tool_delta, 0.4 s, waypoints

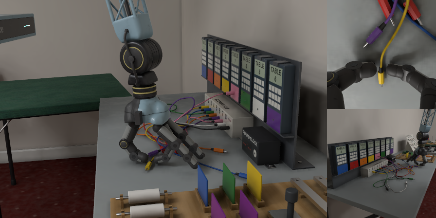R -42 402 935, 5 100 -1, 95 -5 -30, 15, tips 0 -20 158, 30 125 157, 0 18 160, -30 124 157. Base. Camera 411, -1 27 96, 100 3 0

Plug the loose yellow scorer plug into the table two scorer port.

R500500508500500500498t500501500i500501500m500498500r500500500 B500500500
